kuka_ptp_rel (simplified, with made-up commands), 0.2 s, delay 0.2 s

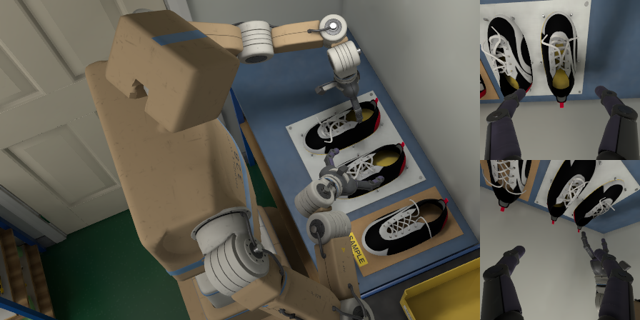R joints 36 35 -72 127 -15 -69 -19, 387 -74 289, 67 38 -64, -50 87 0, 115, tips 0 -66 146, 0 65 147. L joints 50 1 -23 45 -77 -73 4, 483 157 182, 11 0 -99, 0 100 0, 114, tips 0 66 146, 0 -65 146. Torso joints 709. Base. Camera 51 -580 1660, 5 43 -90, 92 -37 -12

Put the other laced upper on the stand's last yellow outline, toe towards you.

R: PTP_REL {A1 -0.09, A2 -0.06, A3 0.43, A4 0.11, A5 -0.74, A6 -0.12, A7 0.43}
R: GRIP(114.6)
L: PTP_REL {A1 0.07, A2 -0.03, A3 0.14, A4 0.02, A5 -0.30, A6 -0.12, A7 0.21}
L: GRIP(114.3)
SET_torso({t1 -0.8})
